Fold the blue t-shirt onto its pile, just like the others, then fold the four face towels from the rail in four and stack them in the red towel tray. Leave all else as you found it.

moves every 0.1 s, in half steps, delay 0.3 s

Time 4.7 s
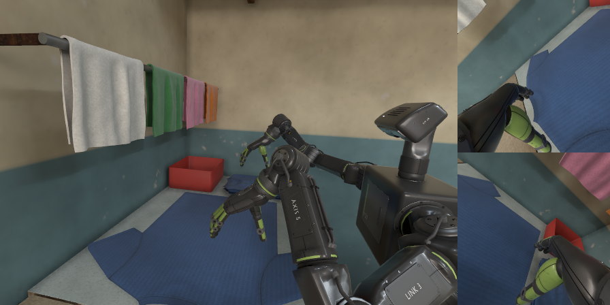C512 R532572502500600500403500525096t515488623i521606624m504606625r487607622l472604602e608566533 L509583380499600500597501475096t515512623i521394624m504394625r487393622l472396602e546586319

R502498499 L502498499
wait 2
Re502496501 Le503496495
Re505492503 L502500499e506494492
R502500499e507488504 Le508492492
Re510488506 Le510492491
Re510486506 Le510488491
Re510482506 Le511486489
Re512482505 Le513484488
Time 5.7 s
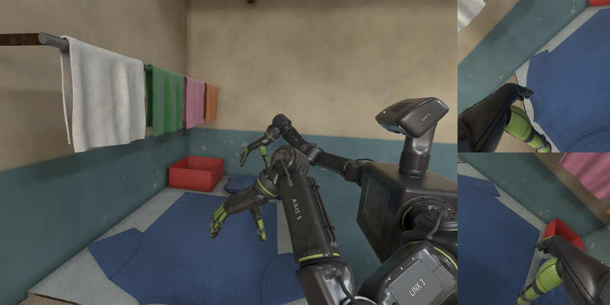C512 R532572502500600500403500525096t515488623i521606624m504606625r487607622l472604602e609564534 L509583380499600500597501475096t515512623i521394624m504394625r487393622l472396602e547584317

Re512478505 Le515482488
Re514476505 Le515482488
Re514476505 Le515480488
Re512476505 Le517478487
Re513474503 Le517476487
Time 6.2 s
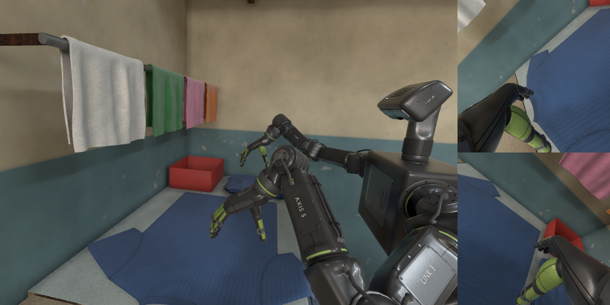C512 R532572502500600500403500525096t515488623i521606624m504606625r487607622l472604602e612558535 L509583380499600500597501475096t515512623i521394624m504394625r487393622l472396602e551579314

Re511472503 Le517476487
Re511474503 Le516476490
Re511474501 Le516476490
Re509476502 Le514478490
Re509476502 Le512480493
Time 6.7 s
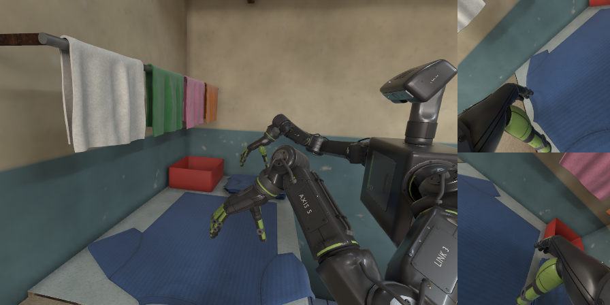C512 R532572501500600500403500525096t515488623i521606624m504606625r487607622l472604602e616551536 L509583380499600500597501475096t515512623i521394624m504394625r487393622l472396602e555572311

Re506480500 L503498497e513482494
Re504480501 Le511482495
Re504484501 Le507484496
R502496499e502488499 Le506486498
Re502490499 L502496499
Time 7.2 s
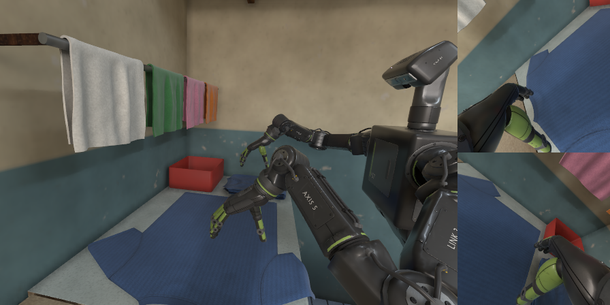C512 R532572502500600500403500525096t515488623i521606624m504606625r487607622l472604602e618545536 L509583380499600500597501475096t515512623i521394624m504394625r487393622l472396602e559566308

L502496499
hold
hold
hold
hold
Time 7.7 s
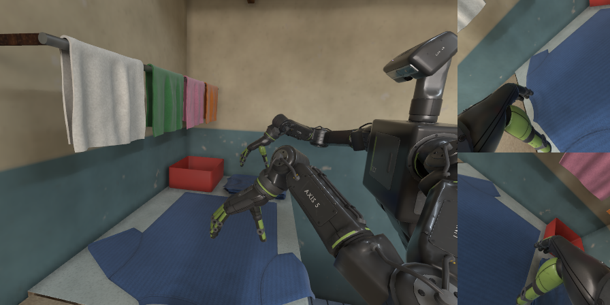C512 R532572502500600500403500525096t515488623i521606624m504606625r487607622l472604602e619543537 L509583380499600500597500475096t515512623i521394624m504394625r487393622l472396602e560564308

hold
R509502502t500508501i500493501m500492500r500492500l500494503 L514500505t500492501i500507501m500508500r500508500l500506503
R516510506t500511501i500488501m500488500r500488500l500491505 L526504512500498500500t500489501i500512501m500512500r500512500l500509505
R523518510t500513501i500486501m500488500r500488500 L540508516t500487501i500514501m500512500r500512500
R530526513500498500500t500512500i500489500m500488500r500488500l501494503 L549514522500498500500t500488500i500511500m500512500r500512500l501506503
R533532514t500512500i500489500m500488500r500488500l501491503 L557520526t500488500i500511500m500512500r500512500l501509503
R533538516502498499500t500512500i500489500m500488500r500488500l501490502 L559524528500498500500t500488500i500511500m500512500r500512500l501510502
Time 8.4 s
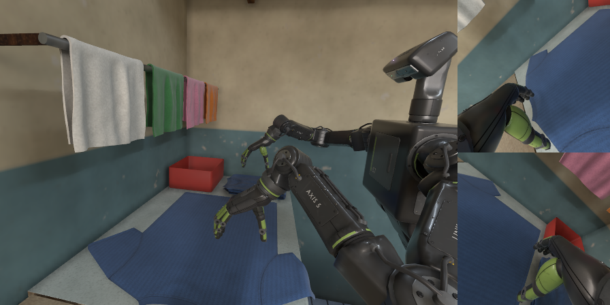C512 R534573502500600500403500525084t515497624i521595626m504597625r488597622l472598606e623543538 L512584381499600500597501476084t515503624i521405626m504403625r487403622l472402606e560565309

R533542516t500512500i500489500m500488500r500488500l500488501 L559526526t500488500i500511500m500512500r500512500l500512501
R535544515500498500500i500497500m500498500r500495500l499495499 L559528526499498498500i500503500m500502500r500505500l499505499
R533544514t500501500i500496500m500496500r500496500l499503498 L557532526499496498500t500499500i500504500m500504500r500504500l499497498
R532546512500498500500t500500499m500499500l499498499 L554534525t500500499m500501500r500502500l500502499
R530548513500498500500t501513498i500490499m500494499l500496500 L554534523500498500500t501487498i500510499m500506499l500504500
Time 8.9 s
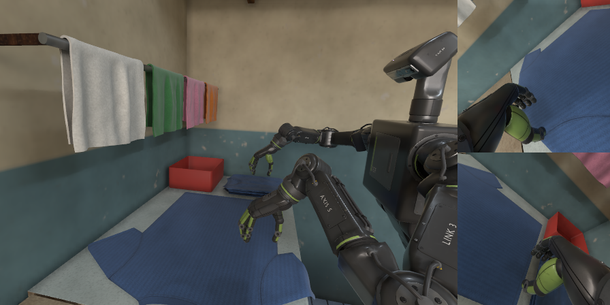C512 R543584507500600500403500523048t515516625i521578626m504578625r488578622l473581611e635543540 L527590389499600500597501477048t515484625i521422626m504422625r488421622l473419611e561572313

R530550513500498500500t500502500i500499500m500498500l500496500 L551536521t500498500i500501500m500502500l500504500
R528552513t500508499i500496499m500496499l500499500 L549540522t500492499i500504499m500504499l500501500
R528552511t499495501i500504500m500501500 L547542521t499505501i500496500m500499500
R525552510 L542542518
R521548509 L537540515e517520510
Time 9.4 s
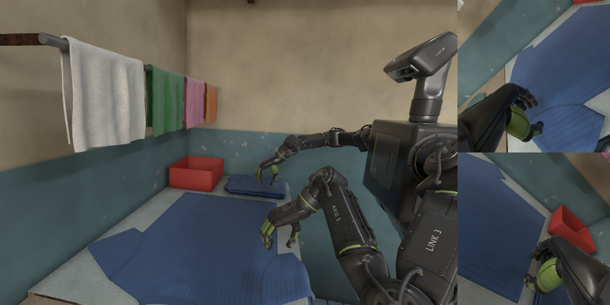C512 R551598511500600500402500521036t515523624i521573625m504575625r488576622l472578609e645542540 L541601396499600500598501479036t516477624i521427625m504425625r488424622l472422609e565582320

R516538504 L528532511
R511526503 L518522506
R506512500 L511512501
hold
hold
